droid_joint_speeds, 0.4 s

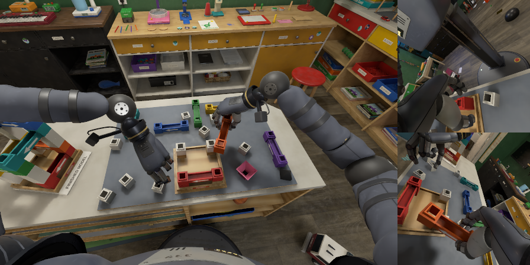R joints 52 33 -50 101 76 -76 -25, 511 -67 141, 1 0 -100, 23 97 0, 22, tips 15 28 124, 24 65 126, 7 65 125, -10 42 56, -22 42 51. L joints 99 54 -119 122 125 -57 -103, 331 141 124, 11 -18 -98, 84 55 -1, 52, tips 15 -13 125, 24 -80 126, 7 -80 125, -10 -41 65, -22 -40 59. Torso joints 626. Base. Head 4 53. Camera 124 5 609, 60 4 -80, 7 -100 0

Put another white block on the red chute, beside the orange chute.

[-0.02, -0.14, -0.15, 0.11, 0.28, -0.19, -0.59, 0.92, 0.000, 0.000, 0.000, 0.000, 0.000, 0.000, 0.000, 0.000, 0.000, 0.000, 0.000, 0.000, 0.000, 0.000, 0.000, -0.04, 0.67, -0.12, -0.06, -0.19, -0.18, 0.31, 0.46, 0.000, 0.000, 0.000, 0.000, 0.000, 0.000, 0.000, 0.000, 0.000, 0.000, 0.003, 0.001, 0.000, 0.000, 0.000, 0.003, 0.000, 0.000, 0.000, 0.00, 0.00]
